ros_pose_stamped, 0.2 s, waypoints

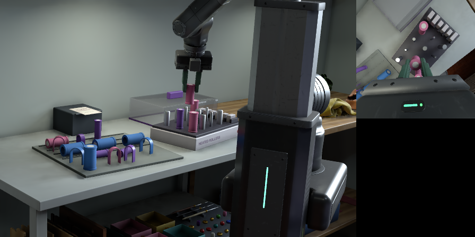R 314 394 172, 22 12 -97, 51 -86 0, 27. Base. Camera -1404 -274 514, 90 37 -23, 39 -92 6
pose: {position: {x: 0.3143, y: 0.3937, z: 0.1721}, orientation: {x: -0.957, y: -0.260, z: -0.124, w: 0.031}}
gripper: {position: 0.0274}
base: {forward: 0.0000, left: 0.0000, turn_left: 0.000}

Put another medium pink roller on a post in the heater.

pose: {position: {x: 0.3140, y: 0.3931, z: 0.1676}, orientation: {x: -0.958, y: -0.258, z: -0.125, w: 0.032}}
gripper: {position: 0.0000}
base: {forward: -0.0002, left: -0.0001, turn_left: 0.000}
